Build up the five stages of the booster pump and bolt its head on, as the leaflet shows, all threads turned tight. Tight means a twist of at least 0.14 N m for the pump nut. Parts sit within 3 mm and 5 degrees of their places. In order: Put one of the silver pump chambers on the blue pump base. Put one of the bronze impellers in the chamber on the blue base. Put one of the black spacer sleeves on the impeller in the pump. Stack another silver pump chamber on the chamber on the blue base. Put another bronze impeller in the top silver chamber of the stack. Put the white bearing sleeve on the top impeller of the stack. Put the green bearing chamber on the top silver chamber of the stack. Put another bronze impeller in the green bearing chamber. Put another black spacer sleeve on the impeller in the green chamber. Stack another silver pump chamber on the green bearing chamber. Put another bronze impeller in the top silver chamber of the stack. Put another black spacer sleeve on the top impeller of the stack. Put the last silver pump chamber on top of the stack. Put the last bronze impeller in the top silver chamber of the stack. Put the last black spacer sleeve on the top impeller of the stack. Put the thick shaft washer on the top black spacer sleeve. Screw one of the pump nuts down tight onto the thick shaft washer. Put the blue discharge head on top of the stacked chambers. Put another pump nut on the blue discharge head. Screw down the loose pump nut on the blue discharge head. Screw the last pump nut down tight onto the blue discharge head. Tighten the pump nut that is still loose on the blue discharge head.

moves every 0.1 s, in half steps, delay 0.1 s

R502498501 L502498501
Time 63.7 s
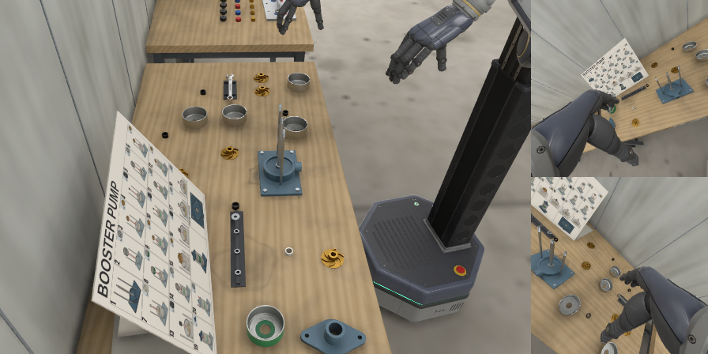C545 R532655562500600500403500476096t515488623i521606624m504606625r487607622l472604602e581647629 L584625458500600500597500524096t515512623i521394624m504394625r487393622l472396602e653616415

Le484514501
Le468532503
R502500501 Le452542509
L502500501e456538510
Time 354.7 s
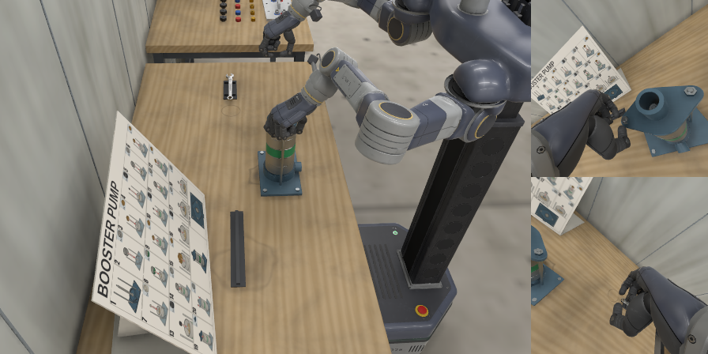C545 R514677557500600500401500485008t517531606i518563608m506543574r490540566l478539559e579652624 L520689478500600500598500521007t518469606i518437608m506456574r490460566l478461559e559627406

L515498540t501500500
L502500543
L487500534e483498527
L474500512i501507498
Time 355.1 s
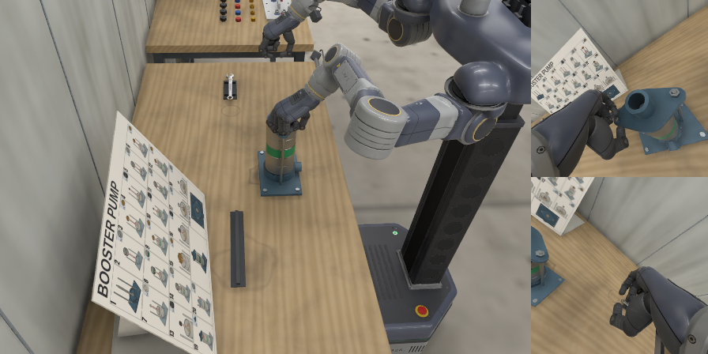C545 R514677556500600500401500485008t517531606i518563608m506543574r490540566l478539559e579652624 L520689485500600501598500521009t517469606i517433609m506456574r490460566l478461559e555627411

L469498486
L476500467i500501499
L490502460
L500504456i500499500
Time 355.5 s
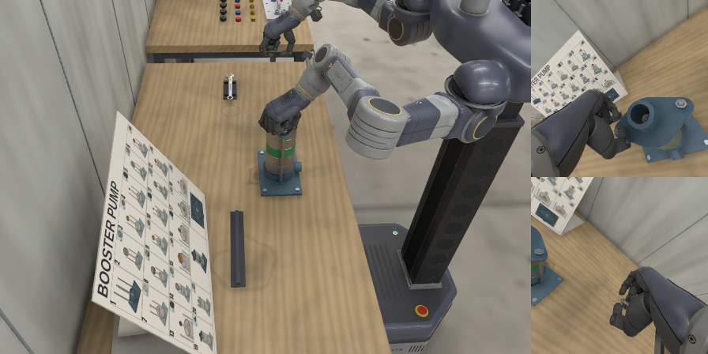C545 R514677557500600500401500485008t517531606i518563608m506543574r490540566l478539559e579652624 L515689483500600501598499520010t521472607i518437607m506456574r490460566l478461559e555627411

L518504462e521494474
L532506473t491497499
L535504490t488497499
L530498521
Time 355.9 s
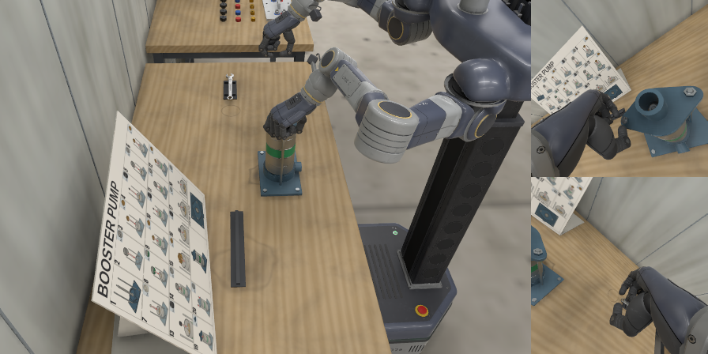C545 R514677557500600500401500485008t517531606i518563608m506543574r490540566l478539559e579652624 L519690478500600500598500521008t518469606i518437607m506456574r490460566l478461559e558626406

L517498539t499500500
L502500543t502501500
L483498536i501504499e483500527
L471500515i501508498e493502510
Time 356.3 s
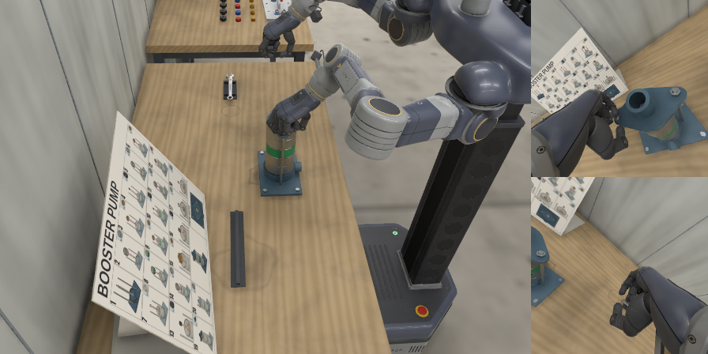C545 R514677556500600500401500485008t517531606i518563608m506543574r490540566l478539559e579652624 L521689484500600501598500521010t517469606i517432609m506456574r490460566l478461559e555627411

L468498488e505504489
L478500468i500501500e514504475
L491502458e521500470
L502504457i500499500e521504468
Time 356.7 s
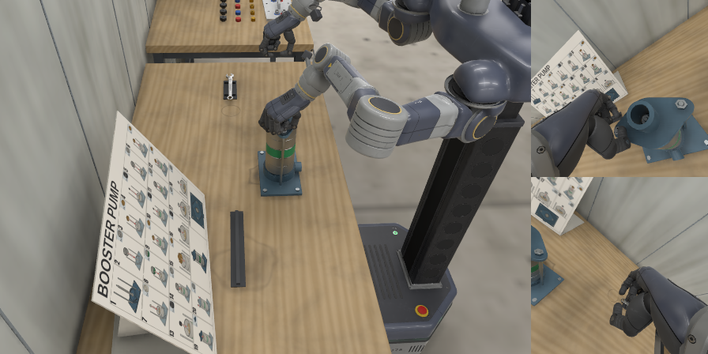C545 R514677557500600500401500485008t517531606i518563608m506543574r490540566l478539559e579652624 L515689484500600501598499520009t519471606i518438608m506456574r490460566l478461559e555627411

L514504465e518502475
L525504474t493497500e512494488
L519504491t490497500e497496505
L506500516t493497499
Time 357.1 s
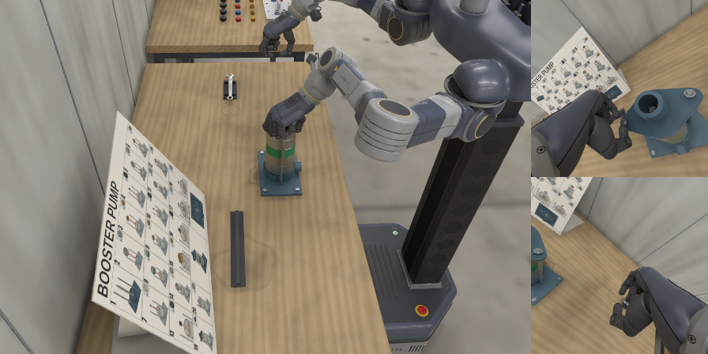C545 R514677557500600500401500485008t517531606i518563608m506543574r490540566l478539559e579652624 L518689479500600500598500521008t520470607i518437608m506456574r490460566l478461559e558626407

L502498521t498500500
hold
L503498503
hold
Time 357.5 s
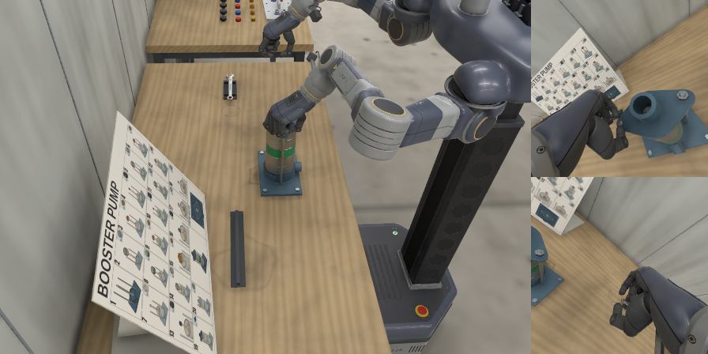C545 R514677557500600500401500485008t517531606i518563608m506543574r490540566l478539559e579652624 L518689482500600500598500520007t517469606i518437608m506456574r490460566l478461559e556626409

Lt501499500
L502500496500490500500t501497499i500503499m500500499r500500499
L503500499500482500500t500498500i500502500m500501500r499500500
L504500502500486500500t501496498i501504498m500500499r500500499
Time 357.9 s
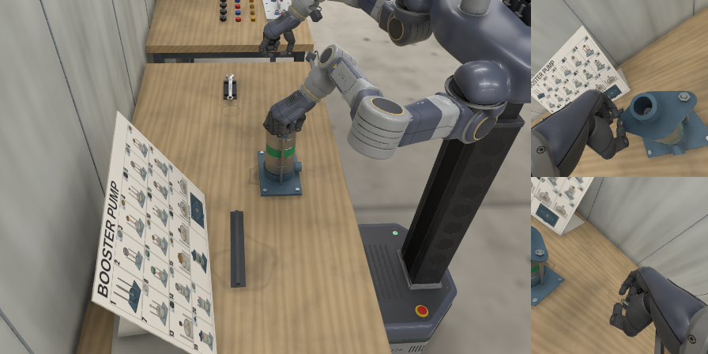C545 R514677557500600500401500485008t517531606i518563608m506543574r490540566l478539559e579652624 L518689481500600501597500525005t518468606i518438607m506456574r490460566l478461559e556626410

Lt501492496i501507496m500500497r500500497l500500498
L503502497t501490495i501509495m500500497l501500497
L502504496t501492497i501506498m500500497r500500497
L502506496t500496499i500503500m500500497r500500497l501499498
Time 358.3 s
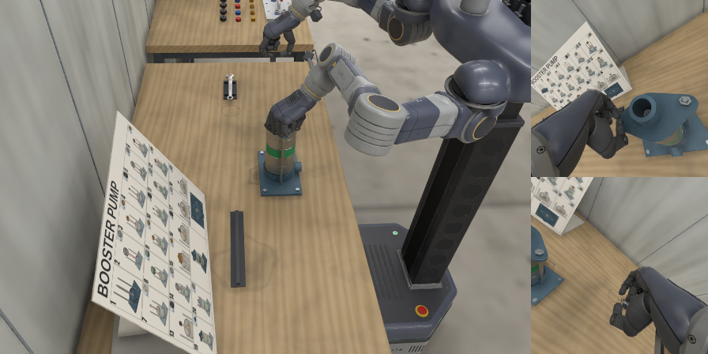C545 R514677557500600500401500485008t517531606i518563608m506543574r490540566l478539559e579652624 L519690482500600501596500529002t518465605i518441606m506457571r490460563l479460557e554626412

L502508496t500497499m500500497l501499498
Lt501495498i501505498m500500497r500500497l500500498
Lt501490495i502509495m500500497r500499498l500500498
L501506498500502500500i502510495m500499498
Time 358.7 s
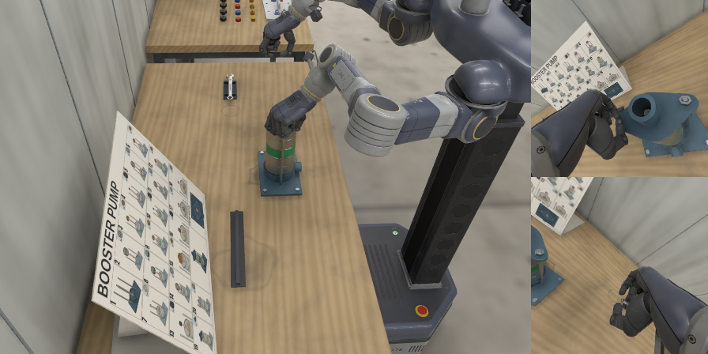C545 R514677557500600500401500485008t517531606i518563608m506543574r490540566l478539559e579652624 L519690482500600501596500529002t518465605i518441606m506457567r490460560l479460554e554627412

L501504498500512500500t501488495i502511495
L501504498500526500500t501487494i502512494r499499500
L499504497500546500500e528508458
L499506497500564500500t501486493i502513493
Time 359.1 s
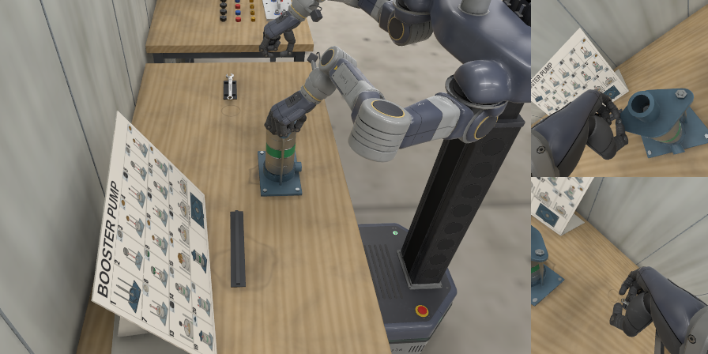C545 R514677557500600500401500485008t517531606i518563608m506543574r490540566l478539559e579652624 L518690482500600500599500516002t518465605i519441607m506456566r490459559l479460553e556627409

L499506497500576500500e547522436
L498506499500582500500t501485492i503514492r500499499e548516443
L498504499500582500500
L500504500502580501500t500483492l500499499e532534464
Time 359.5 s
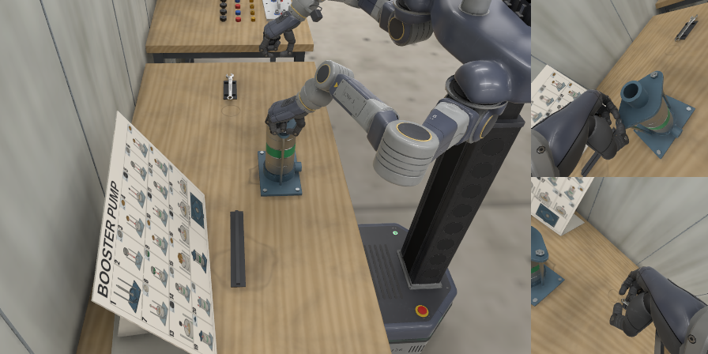C545 R514677557500600500401500485008t517531606i518563608m506543574r490540566l478539559e579652624 L518690482501600500592499460002t519465605i518441607m506456566r490458559l479460553e565630397

L500504500502574501500t500483491i503515491
L499504502501560503500
L499504502500544500500t500482490i503516489m500500499r500500499
L500504500500524500500
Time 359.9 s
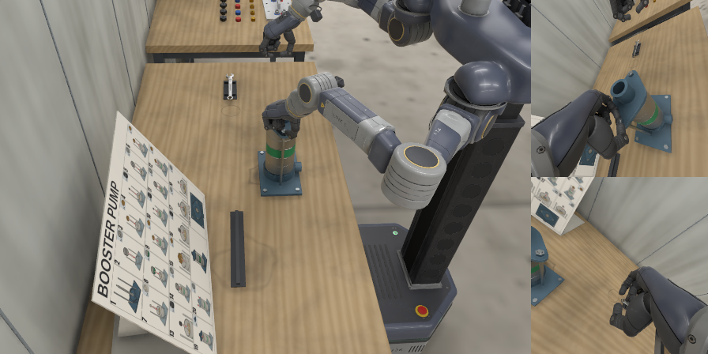C545 R514677557500600500401500485008t517531606i518563608m506543574r490540566l478539559e579652624 L518690482500600500565500424002t519465605i519441607m506456566r490458558l478459553e570638392

Lt500481489i503517488
hold
Lt501480489i503518488m500500499r500499499l500500499
Lt501485493i502514492
